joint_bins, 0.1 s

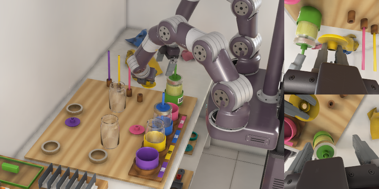R joints 14 7 37 113 -4 10 -50, 399 -275 203, 23 -7 -97, 62 -75 20, 92. L joints -30 42 32 72 79 40 50, 445 -191 172, -3 -71 -71, 100 -5 1, 21. Torso joints 745. Base. Camera -24 1515 1211, 24 -81 -53, -96 -29 2

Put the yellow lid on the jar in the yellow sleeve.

120 136 127 118 128 129 146 250 138 112 138 142 135 128 115 30 128 128 128 128
